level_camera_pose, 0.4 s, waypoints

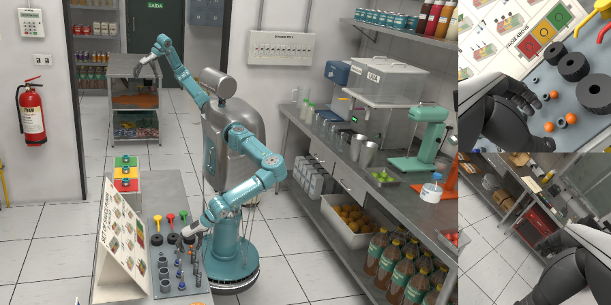R -430 553 2130, 0 100 0, -94 0 -34, 96, tips 15 -12 123, 21 106 124, 4 106 125. L -81 1003 1215, 0 100 0, 97 0 24, 45, tips 15 -17 124, 24 -77 125, 6 -77 125. Base. Camera 1039, 3 42 91, 100 -8 0
R393638782500600500406500466096t500500500i500500500m500500500 L480751554500600500597500524045t500500500i500500500m500500500 B500500500

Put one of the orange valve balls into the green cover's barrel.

L480757554500600500597500524030t500492500i499509500m500509500
